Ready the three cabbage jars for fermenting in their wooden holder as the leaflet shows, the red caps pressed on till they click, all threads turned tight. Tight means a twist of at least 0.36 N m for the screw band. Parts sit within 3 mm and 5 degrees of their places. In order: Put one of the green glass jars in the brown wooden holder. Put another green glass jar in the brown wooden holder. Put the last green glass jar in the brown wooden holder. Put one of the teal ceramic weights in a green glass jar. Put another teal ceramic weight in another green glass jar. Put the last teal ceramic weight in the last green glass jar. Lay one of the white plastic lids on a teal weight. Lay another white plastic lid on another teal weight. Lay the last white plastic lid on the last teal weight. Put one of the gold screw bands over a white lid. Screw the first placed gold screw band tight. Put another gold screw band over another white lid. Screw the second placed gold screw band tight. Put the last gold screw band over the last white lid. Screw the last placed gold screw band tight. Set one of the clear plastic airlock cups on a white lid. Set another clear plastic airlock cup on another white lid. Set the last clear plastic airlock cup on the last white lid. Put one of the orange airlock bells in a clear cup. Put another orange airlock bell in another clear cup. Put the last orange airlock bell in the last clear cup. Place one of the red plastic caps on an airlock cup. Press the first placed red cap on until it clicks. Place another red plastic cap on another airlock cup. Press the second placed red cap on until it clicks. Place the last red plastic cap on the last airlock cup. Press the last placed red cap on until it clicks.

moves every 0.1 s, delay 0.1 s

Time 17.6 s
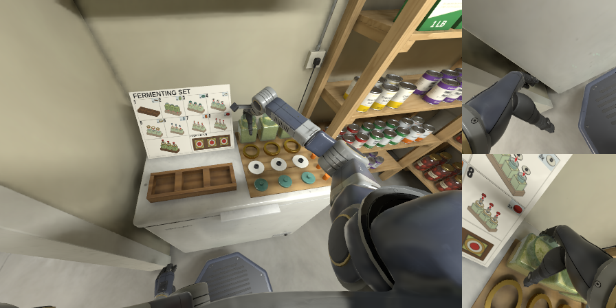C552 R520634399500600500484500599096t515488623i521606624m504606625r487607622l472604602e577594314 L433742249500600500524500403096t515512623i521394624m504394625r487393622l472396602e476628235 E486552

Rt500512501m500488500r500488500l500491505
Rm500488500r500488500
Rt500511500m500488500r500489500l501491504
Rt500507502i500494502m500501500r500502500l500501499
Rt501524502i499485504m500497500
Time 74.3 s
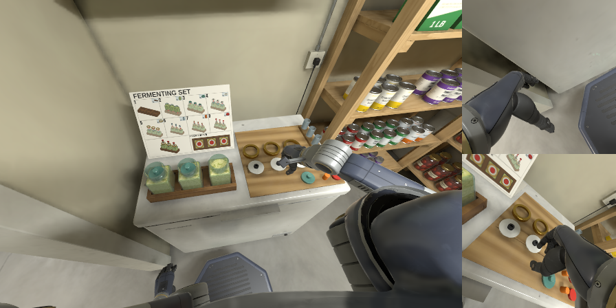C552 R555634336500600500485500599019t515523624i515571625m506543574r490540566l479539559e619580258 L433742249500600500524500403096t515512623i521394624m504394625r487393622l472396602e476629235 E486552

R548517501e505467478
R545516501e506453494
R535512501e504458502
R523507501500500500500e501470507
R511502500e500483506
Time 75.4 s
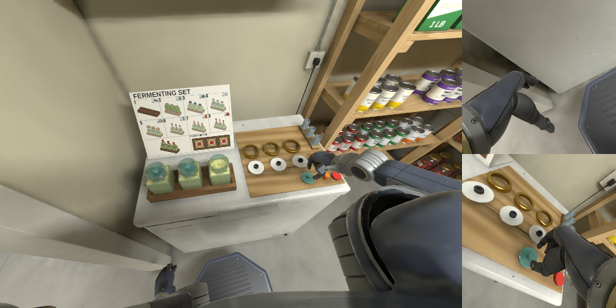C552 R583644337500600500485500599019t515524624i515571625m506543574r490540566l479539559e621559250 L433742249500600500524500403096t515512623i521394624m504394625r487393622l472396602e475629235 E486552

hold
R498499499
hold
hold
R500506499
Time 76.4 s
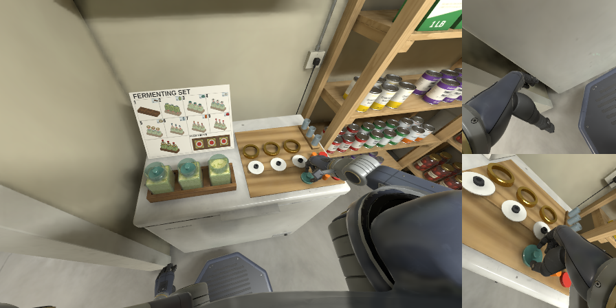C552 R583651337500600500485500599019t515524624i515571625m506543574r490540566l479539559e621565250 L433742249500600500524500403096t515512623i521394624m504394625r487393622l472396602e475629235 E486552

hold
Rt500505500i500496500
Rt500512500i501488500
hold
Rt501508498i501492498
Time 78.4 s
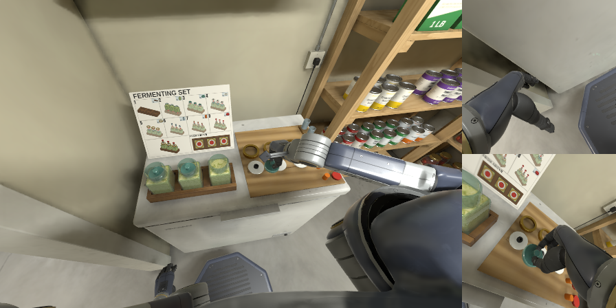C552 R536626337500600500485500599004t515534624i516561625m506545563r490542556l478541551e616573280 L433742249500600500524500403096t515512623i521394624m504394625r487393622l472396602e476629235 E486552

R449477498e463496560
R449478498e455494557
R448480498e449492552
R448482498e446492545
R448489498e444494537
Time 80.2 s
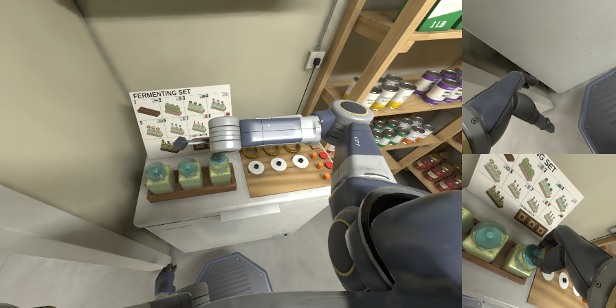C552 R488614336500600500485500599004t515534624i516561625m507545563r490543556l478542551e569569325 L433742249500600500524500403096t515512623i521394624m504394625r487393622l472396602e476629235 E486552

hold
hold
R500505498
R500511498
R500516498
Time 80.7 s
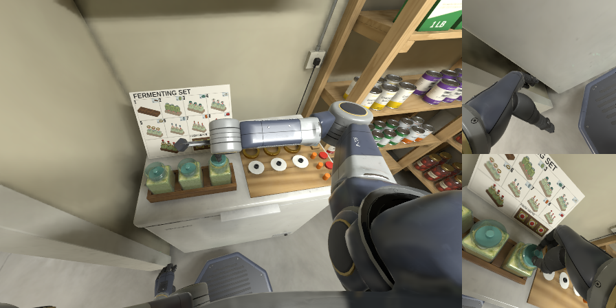C552 R488616336500600500485500599004t515534624i516561625m507545563r490543556l478542551e569570325 L433742249500600500524500403096t515512623i521394624m504394625r487393622l472396602e476629235 E486552

R500518499
R500517499
R500513499
R500507499
hold
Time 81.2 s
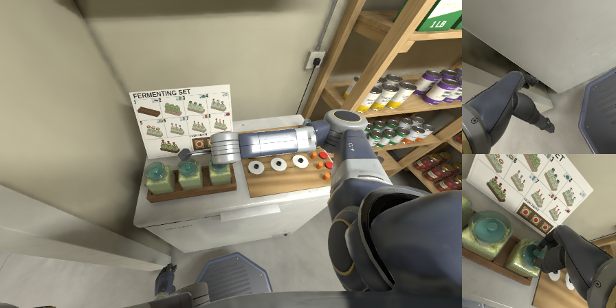C552 R488625336500600500485500599004t515534624i516561625m507545563r490543556l478542551e569575324 L433742249500600500524500403096t515512623i521394624m504394625r487393622l472396602e476629235 E486552

hold
Rt500509497i501491497
Rt500499500i500499500
Rt500498500i500501500
Rt500498500i500503500
Rt500497500i500504500
Rt500497500i500504500
Rt501497500
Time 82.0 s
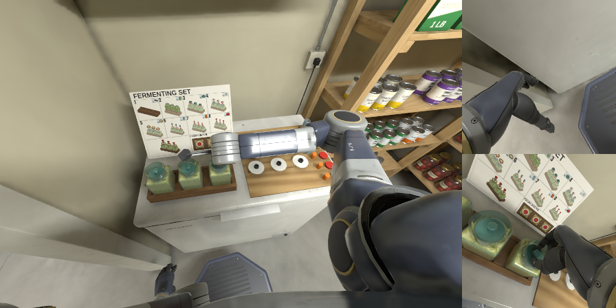C552 R488625336500600500485500599009t515530624i516564625m507545563r490543556l478542551e569575324 L433742249500600500524500403096t515512623i521394624m504394625r487393622l472396602e476629235 E486552

R500500499i500504500
R500496499t500497500
R500489499t500497500
R500485500t500498500e500490502
R500484499t500499500i499500500m500499505r500500503l500499504
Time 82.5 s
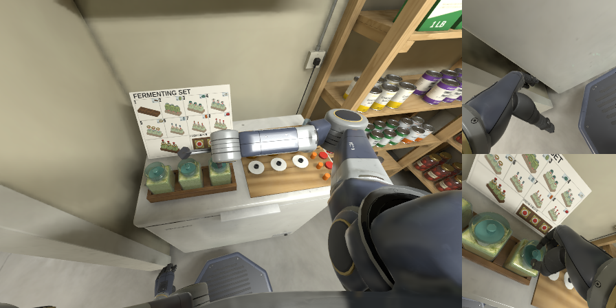C552 R488622336500600500485500599015t515527624i516568625m506545563r490543556l478542551e569574324 L433742249500600500524500403096t515512623i521394624m504394625r487393622l472396602e476629235 E486552

R500488498m500499506r500499504l500499503
R500494499i500500501m500500506r500498507l501498506
R500498499m500500502r500499504l501499503
Rm500500502r500501503l500500503
Rm500500502r500500502l500500502
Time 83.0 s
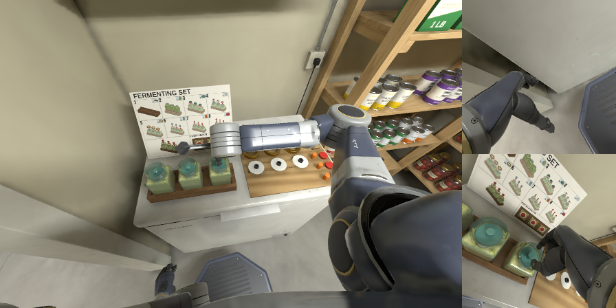C552 R488618336500600500485500599015t515526624i515568626m507544569r490541563l478540557e569572325 L433742249500600500524500403096t515512623i521394624m504394625r487393622l472396602e476629235 E486552

Rt500498501i500502500m500500503
Rt500491502i501511502m499500513
Rt500478502i503523501m498513536
Rt500469499i506530499m497540549r500500501
Rt500472497i506524497m500560538l501500501
Ri505514497m502544516r500500501
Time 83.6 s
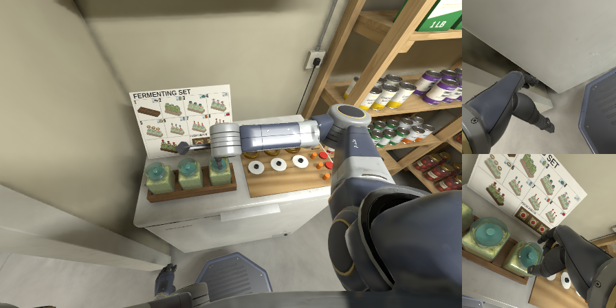C552 R488618336500600500485500599054t515505626i518592627m504557609r490541565l478539559e569572325 L433742249500600500524500403096t515512623i521394624m504394625r487393622l472396602e476629235 E486552

Rm502525501
Rm501509499r500499501
Rt500499500
R501499499t500509501i500493501m500494500
R508495502t500517501i500484501m500487500
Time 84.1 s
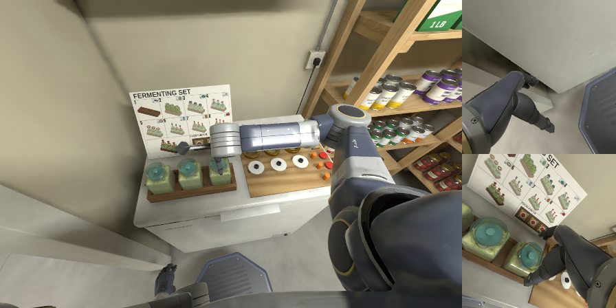C552 R488618336500600500485500599096t515488623i523605624m506606625r490540566l479539560e569572325 L433742249500600500524500403096t515512623i521394624m504394625r487393622l472396602e476629235 E486552

R518491505m500487500
R532490510t500511500i500488500m500488500e536495486
R543493514t500514500i500488500m500488500e548495478
R544509514t500515500i500488500m500488500e548504472
R541526512t500512500i500488500m500488500e541513469
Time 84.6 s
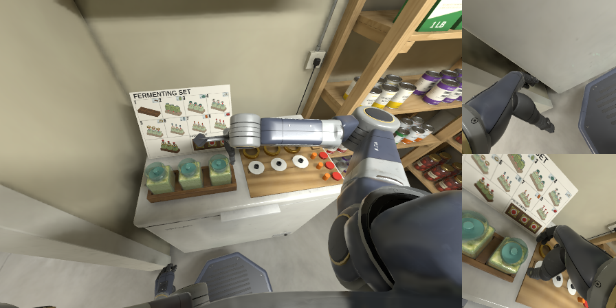C552 R501614340500600500485500599061t515509624i523584625m506587625r490540566l479539560e584570319 L433742249500600500524500403096t515512623i521394624m504394625r487393622l472396602e476629235 E486552

R536537511t500503500i500495500m500489500e536517468
R532541511t500502500i500495500m500495500e527518470
R529541510501500500500t500498500i501500500m500499500e523517471
R527539508t500504500i500497500m500499500r500500499e519515473
R521530506t500502500i500499500m500498500r500501500
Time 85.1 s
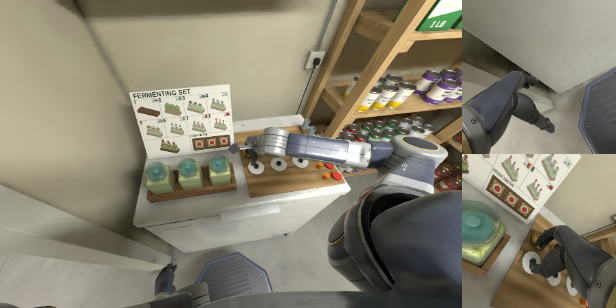C552 R521634347500600500484500599039t515519624i524573625m506574625r490540566l479539560e602578302 L433742249500600500524500403096t515512623i521394624m504394625r487393622l472396602e476629235 E486552

R514520503t501506499i500496499m500497499r500500499l500500499
R506509501t500501500i500499500m501500500r500500501l500499500
R502502500i500501500m500500501r500500501
Rm500500501r500500501
R499499499t500499500i500501500
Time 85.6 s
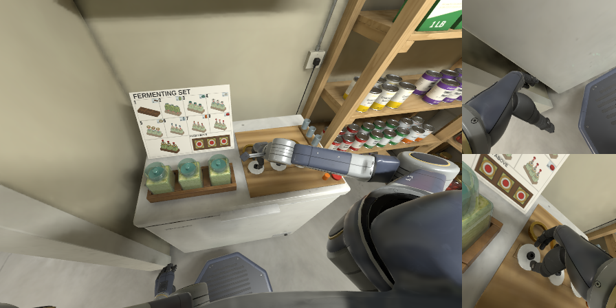C552 R528644349500600500485500599034t515523624i524571625m506572625r490540567l478538560e606582295 L433742249500600500524500403096t515512623i521394624m504394625r487393622l472396602e476629235 E486552

Rr500500499l500501500
hold
R499503499
R499510499
R499514499
R500514500
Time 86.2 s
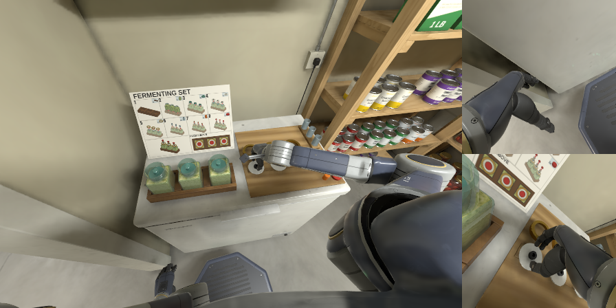C552 R527647350500600500485500599035t515522624i524572625m506572626r490540566l478539560e605583295 L433742249500600500524500403096t515512623i521394624m504394625r487393622l472396602e476629235 E486552

R500511499
R499505499
hold
Rt500504500i500496500m500496500
R500501499499500500500t500512500i500489500m500489500
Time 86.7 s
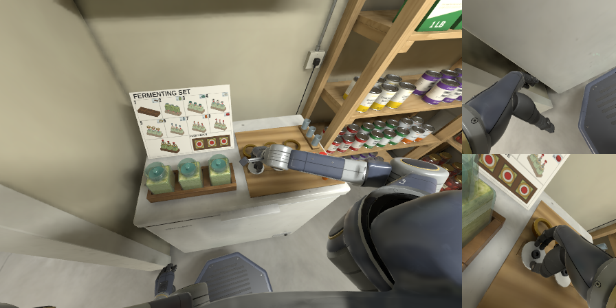C552 R528650350500600500485500599035t515522624i524572625m506571625r490540566l478539560e604586295 L433742249500600500524500403096t515512623i521394624m504394625r487393622l472396602e476629235 E486552

Rt500504500i500496500m500497500
Rt501510498i499497499m500496498r500500499l501500499
Rt502518495i499493498m500492497r500500497l501500497
Rt502522493i499490497m500489496
R499498499r500500497l501500497
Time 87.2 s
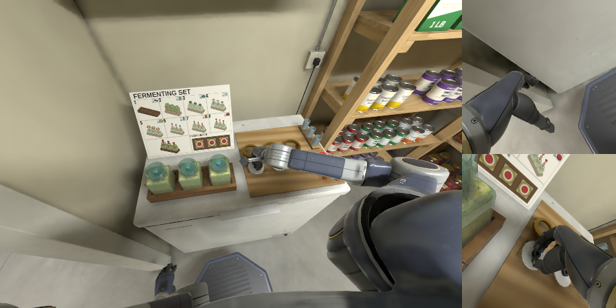C552 R528651350500600499484501599015t516533623i523563624m506563624r490540564l479539558e604586295 L433742249500600500524500403096t515512623i521394624m504394625r487393622l472396602e476629235 E486552

R498491498m499491497r500500497e500493504
R495480498l501500498
R487469496r500500497l500500498
R479461494l500500498e490485520
R475456493t500510497i499496499m500493497r500501497l500500498e485482525
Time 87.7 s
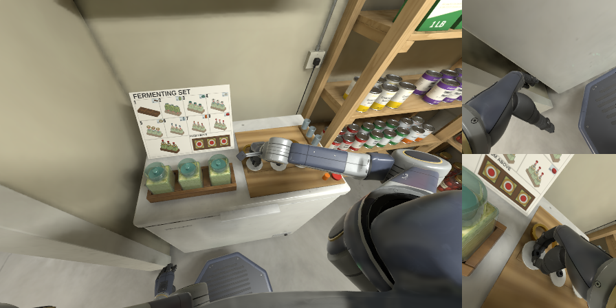C552 R524641349500600500485500599014t516534623i523562624m506562625r490540560l479540554e604582298 L433742249500600500524500403096t515512623i521394624m504394625r487393622l472396602e476629235 E486552

R473455493t501512496i499495499l500501498e483482526
R472456492t501514495i499493498m500491496r500501498e478481527
R470458492t501516494i499492498r500501499l500501499e474480528
R467461491l500501499e467480529
R463467490t501517494i499491497m500490496r499501499
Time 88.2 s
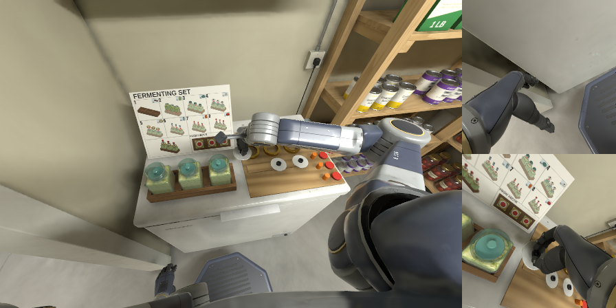C552 R508617345500600500485500599014t516534623i523562625m506562625r490541557l478541552e593572312 L433742249500600500524500403096t515512623i521394624m504394625r487393622l472396602e476628235 E486552

R457481489r499501499l500501499
R452495488t500514496i499493498m500491497r500501499e448496524
R449502487t500511497i499496499m499493497r500502499e445498520
R449504487e444499515
R450504487e447498511
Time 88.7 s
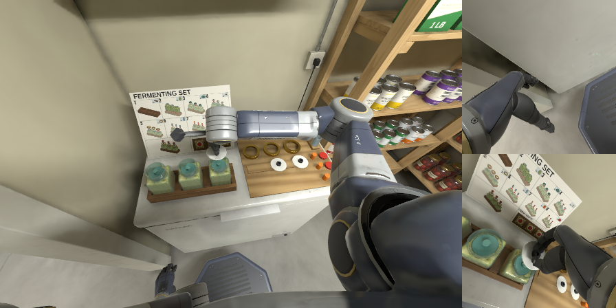C552 R483612339500600499485501599014t515533624i523562625m506562625r490543556l478542551e568568326 L433743249500600500524500403096t515512623i521394624m504394625r487393622l472396602e476629235 E486552

R451503487
R451503487
R450504487e448500497
R450504487t501513496i499495499e449500493
R451504487t501515495i499494498m500492497e452499490
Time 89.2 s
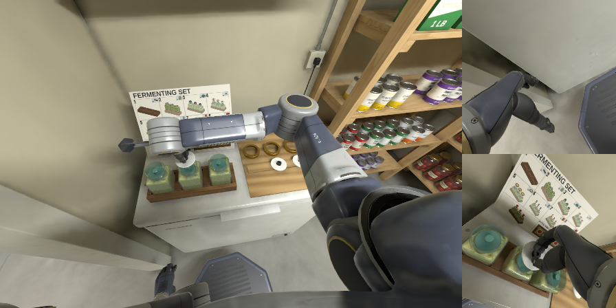C552 R456613333500600499485501599014t515533624i523562625m506562624r490543555l478542551e538567328 L433742249500600500524500403096t515512623i521394624m504394625r487393622l472396602e477629235 E486552

R453504487t501517494i499493498m500491496e455501487
R456503488t501518494m500490496e459501485
R466503491t501519494i499492498m500489496e467500486
R478501494e479500490
R491500497t501515495i499493498m500490496e492499496
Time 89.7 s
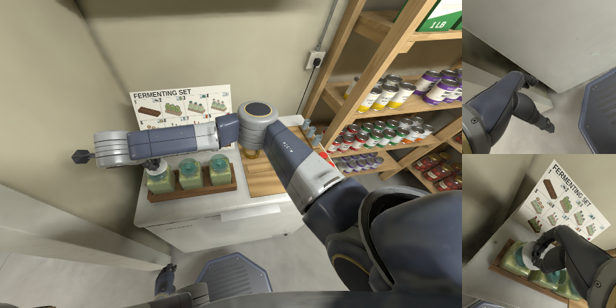C552 R433616327501600499485501599013t515534624i523561625m506562625r490543555l478542551e514567321 L433742249500600500524500403096t515512623i521394624m504394625r487393622l472396602e476629235 E486552

Rt500511496i499495498m500492496
Rt500510497i500496499m500492497
R501499499i500497499m499493497
R501500499501500501500t501512496
R502501498501500507500
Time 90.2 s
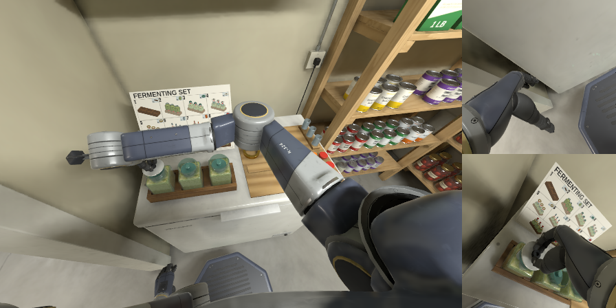C552 R431616327500600500485500599014t515532624i524561625m506562625r490543555l478542551e512566320 L433742249500600500524500403096t515512623i521394624m504394625r487393622l472396602e476629235 E486552

R503502498500500513500
R505502499499500515500
R506502500498500513500t500512496i499495498m500492496
R505501500
R504501499m500492497
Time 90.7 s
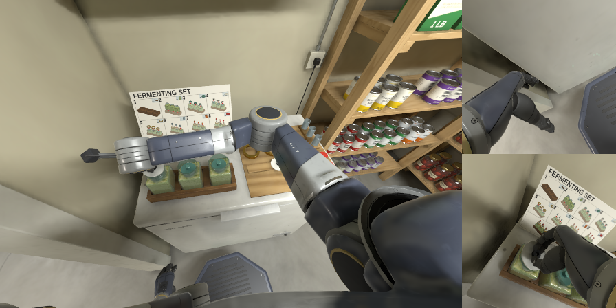C552 R432617327479598499485498599014t515533624i524561625m506562625r490543555l478542551e521572324 L433742249500600500524500403096t515512623i521394624m504394625r487393622l472396602e476628235 E486552

R501502499501500495500t501513496i499496499
R499502499502500490500
R497503499502500488500
R497504499502500488500e479489492
R498503498501500491500e483491493
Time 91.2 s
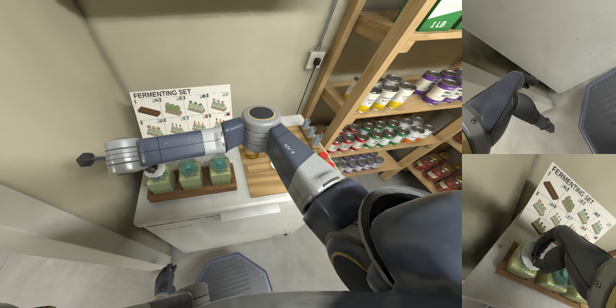C552 R432618327493600501484498599014t516533624i523561625m506562625r490543555l478542551e517570322 L433742249500600500524500403096t515512623i521394624m504394625r487393622l472396602e477629235 E486552

R499501499501500495500
Rt500513496
R500501499t500515495i499494498m500491496
Rt500517495i499493498m500490496
Rt501519493i499492497m500489495
